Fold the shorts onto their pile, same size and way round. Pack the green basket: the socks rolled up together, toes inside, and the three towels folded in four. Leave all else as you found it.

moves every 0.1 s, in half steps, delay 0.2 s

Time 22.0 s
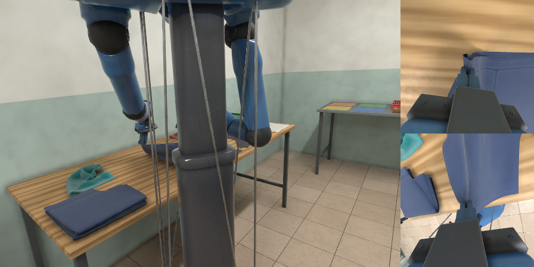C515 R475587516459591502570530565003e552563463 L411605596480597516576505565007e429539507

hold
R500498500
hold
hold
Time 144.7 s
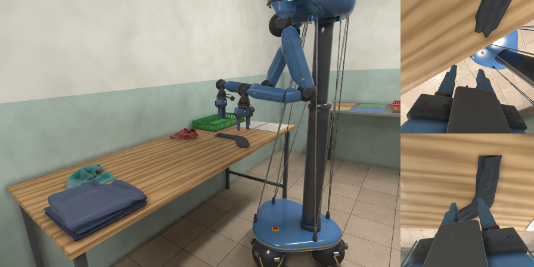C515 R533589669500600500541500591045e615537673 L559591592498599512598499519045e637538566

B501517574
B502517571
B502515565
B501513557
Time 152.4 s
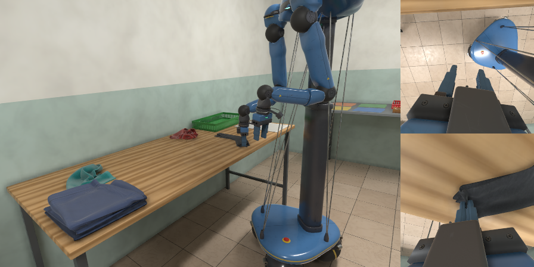C515 R567628630500600505509495599004e634544662 L572591544493599510581499559045e655538553

hold
R501502504
R501496504
R502490506497500499500
R502484506496500500500
R500480506492500501500
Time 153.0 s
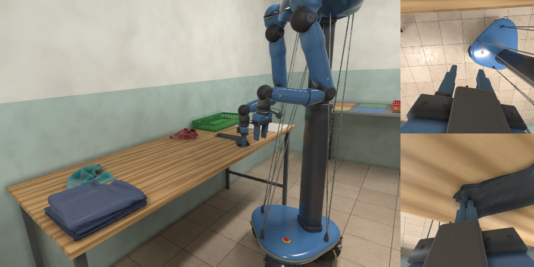C515 R567627630500600505509495600004e634543662 L572591544493599510581499559045e655538553

R500478506488500502500
R501480508484500502500
R502482510479500501500
R500484511479500501500
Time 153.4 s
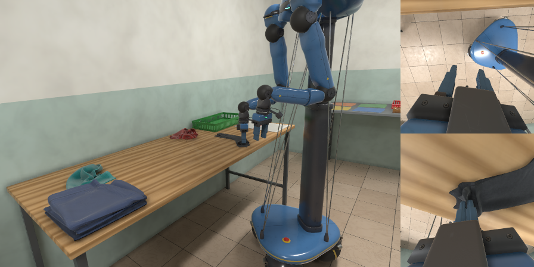C515 R567623632499600497509503600004e638543662 L572591544493599510581499559045e655538553

R502488510482500503500
R500492506485500501500
R500496504490500502500
R501498502
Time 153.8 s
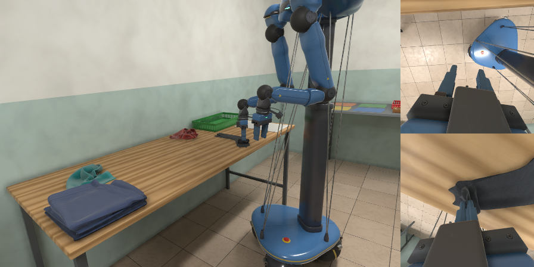C515 R567619634498598481509519598004e644541659 L572591544493599510581499559045e655538553

hold
hold
hold
hold
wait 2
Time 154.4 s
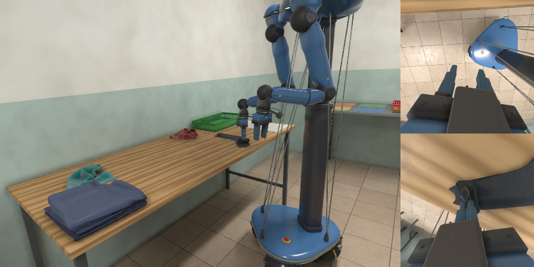C515 R567619634498598480509520598004e645541658 L572591544493599510581499559045e655538553

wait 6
R501500502496500500500
R500498504489500500500
R501498508484500502500
R502498512480500503500
R501498515477500502500
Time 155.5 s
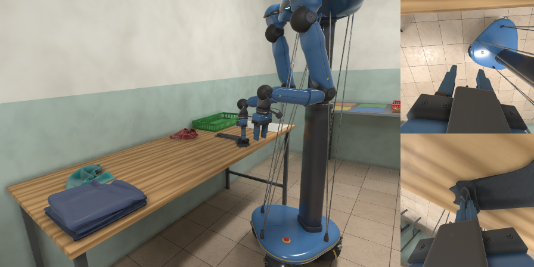C515 R567619635498596473508528596004e646541656 L572591544493599510581499559045e655538553

R502498516475500501500
R502500516473500502500
R502502516473500502500
R500504517474500503500
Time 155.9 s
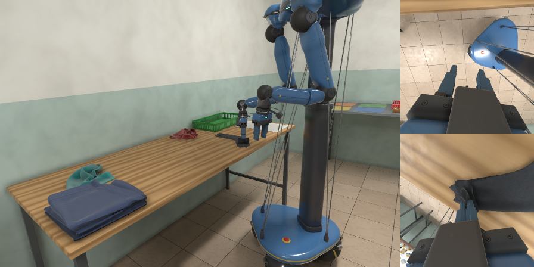C515 R568619638496590457508543590004e645541651 L572591544493599510581499559045e655538553

R500506517474500503500
R502508516473500502500
R504512516475500501500
R502514516479500501500
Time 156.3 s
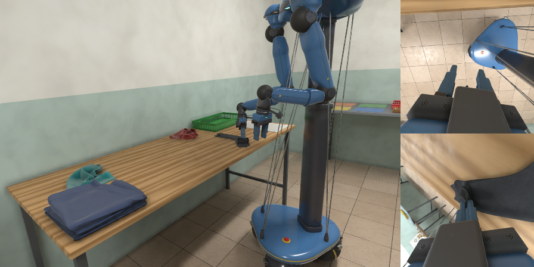C515 R568620642494579439507561579004e639542646 L572591544493599510581499559045e655538553

R500512513484500502500
R501508508487500500500
R502504506492500501500
hold
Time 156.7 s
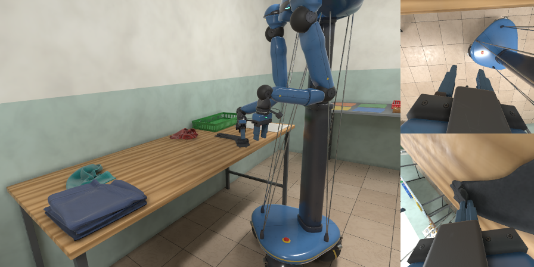C515 R568623645493568427506573568004e629544647 L572591544493599510581499559045e655538553

hold
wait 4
R500500500
hold
hold
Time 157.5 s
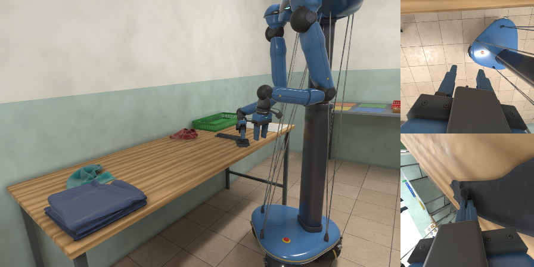C515 R568623646493567426506574567004e628544648 L572591544493599510581499559045e655538553

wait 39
R500502504
R500504506
R501504508
R502502510
R502502510
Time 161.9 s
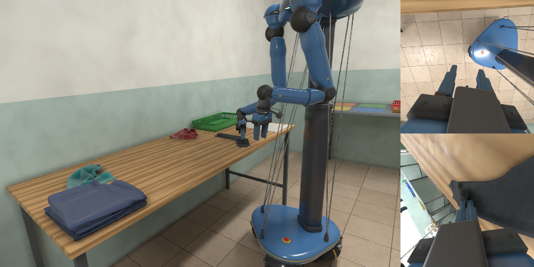C515 R568624647493567426506574567004e627544648 L572591544493599510581499559045e655538553

R501504508
hold
hold
hold
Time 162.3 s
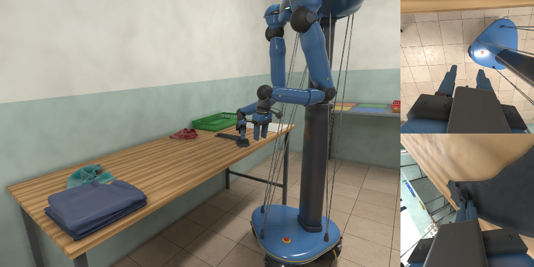C515 R568624648493567426506574567004e626545649 L572591544493599510581499559045e655538553

hold
R500496500500500500510
R499492498500500500515
R500488500
R502484506500500500516
R501480521502500499500
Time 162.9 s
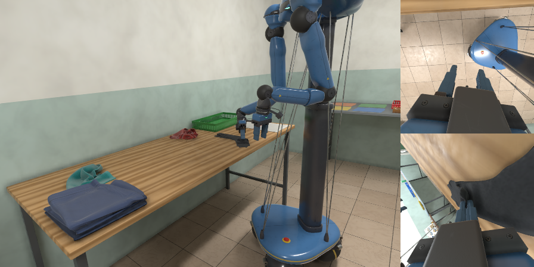C515 R568623648493567426506574567013e627544648 L572591544493599510581499559045e655538553

R504476533506500500500
R502472527510500498500
R502474512514500497505
R501482502510500498500
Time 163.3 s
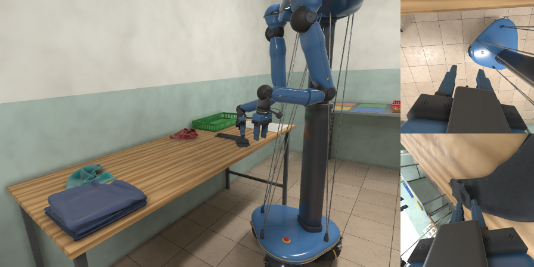C515 R569618654493571430507571570020e628544647 L572591544493599510581499559045e655538553

hold
hold
hold
hold
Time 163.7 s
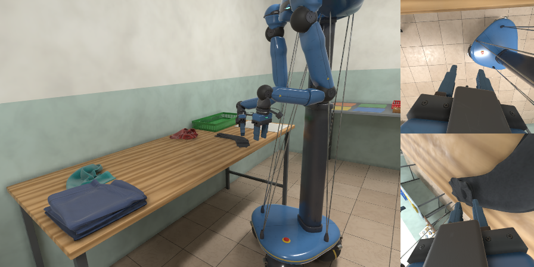C515 R569615654494574433507567574025e630544646 L572591544493599510581499559045e655538553

R497500503504500500500
R493500505511498500503
R489502504515498499500
R487504505518500497505
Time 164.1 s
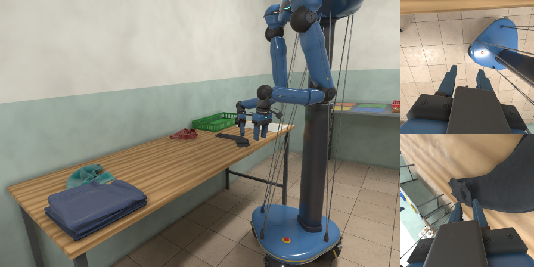C515 R568616655494576436507565576025e631544646 L572591544493599510581499559045e655538553

R486504503523500498500
R489502498527500498500
R493500492529500498500
R496500484529500498503
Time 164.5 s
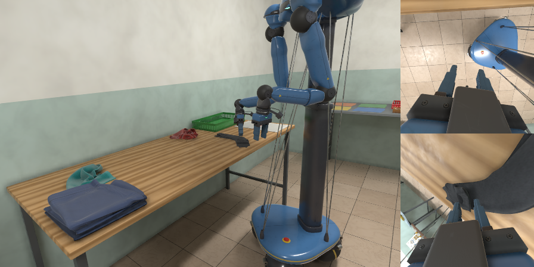C515 R565616655496585447507553585030e632544646 L572591544493599510581499559045e655538553

R497500475529500498500
R498500471529500498500
R497500469527500498500
R499500468525500497503
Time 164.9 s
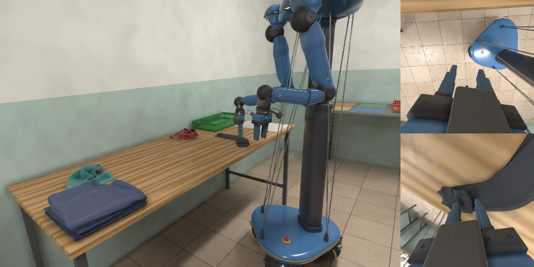C515 R564616650498596471508529595033e641542649 L572591544493599510581499559045e655538553

R501500468521500499500
R501500468519500499500
R503500467519502499500
R505502466516502498503
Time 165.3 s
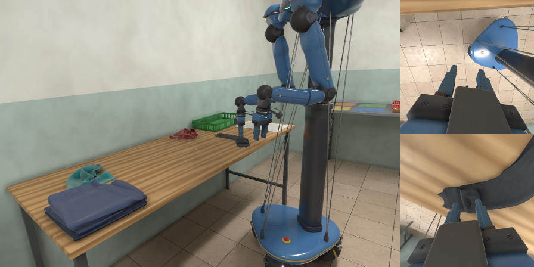C515 R564617644499599486508514599036e643542654 L572591544493599510581499559045e655538553

R506502464515500499500
R506504464515500499500
R507504467512500498500
R505502474507500497500
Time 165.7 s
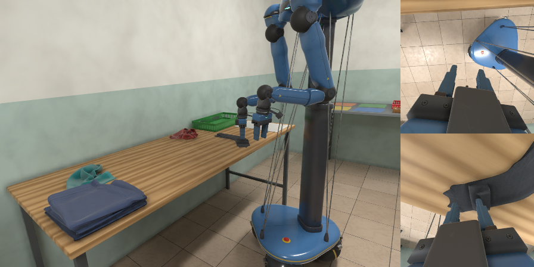C515 R566617635499600501509499600039e639542662 L572591544493599510581499559045e655538553

R504502482504500499500
R504502488
hold
R502498499500500500500
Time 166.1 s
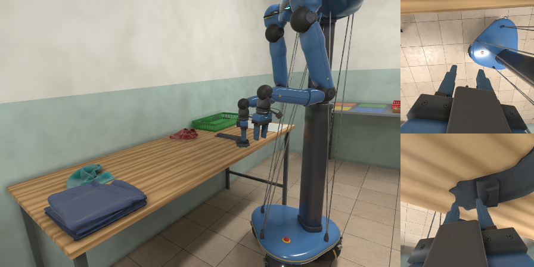C515 R567618631500600505509495599039e636543663 L572591544493599510581499559045e655538553

R500498500
hold
hold
R500504500
R500508500
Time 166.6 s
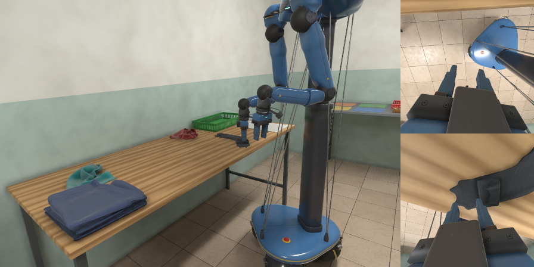C515 R567618630500600505509495599039e636543663 L572591544493599510581499559045e655538553

R499512498
R501518497498500501496
R501522497
R499524496498500501493
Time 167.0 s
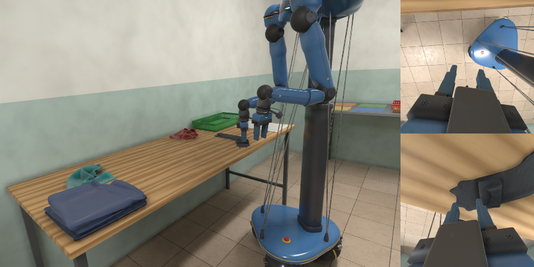C515 R567621630500600505509495599039e636543663 L572591544493599510581499559045e655538553

R499524496
R500524496497500499500
R500520496
R499516498498500501500
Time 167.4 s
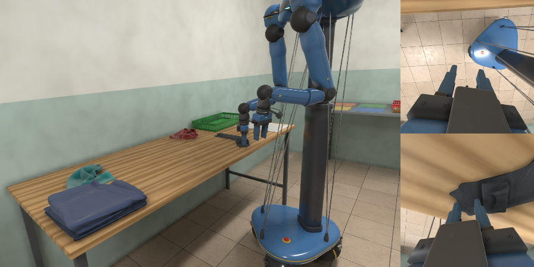C515 R567626629500600503509497600032e635543662 L572591544493599510581499559045e655538553

R499512498
R500508500498500501497
hold
hold
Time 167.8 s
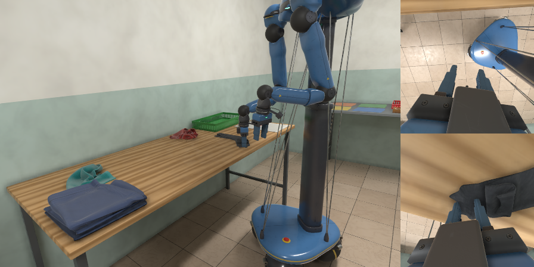C515 R567628629500600502509498600032e634543662 L572591544493599510581499559045e655538553

hold
hold
hold
hold
